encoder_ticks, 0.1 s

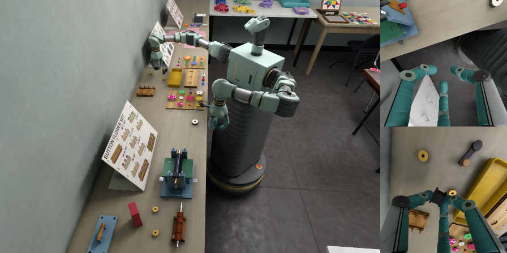R joints 111 97 -109 68 -129 110 -13, 259 -746 108, 0 0 -100, -62 78 0, 15, tips 0 -32 147, 6 4 146, -6 4 146. L joints 111 35 -99 107 -106 106 -83, 459 140 236, 0 0 -100, -51 -86 0, 32, tips 0 24 146, 21 -12 146, -21 -12 147. Torso joints 339. Base. Camera 1099 704 1056, -45 -55 -70, -78 63 0
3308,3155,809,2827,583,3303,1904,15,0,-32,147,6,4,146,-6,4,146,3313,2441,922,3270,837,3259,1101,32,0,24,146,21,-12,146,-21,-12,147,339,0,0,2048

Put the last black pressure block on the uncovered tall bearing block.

3308,3156,812,2831,579,3306,1905,0,0,-22,144,-3,-2,140,5,-3,139,3312,2444,921,3270,837,3258,1100,32,0,25,146,21,-12,146,-20,-11,146,339,4,24,2022
